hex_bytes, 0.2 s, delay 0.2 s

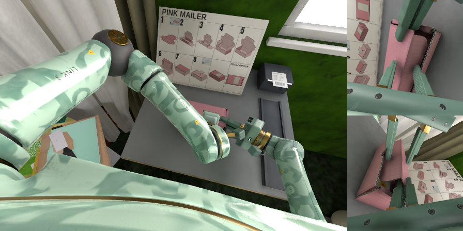R 183 498 263, -78 16 60, 5 -95 31, 4. L 116 493 252, 16 75 65, -19 67 -72, 35. Base. Camera 1376, 0 87 50, 100 0 0

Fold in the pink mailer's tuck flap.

80080180080E809802FFF7C28157D64ED7FA806A6E800800800
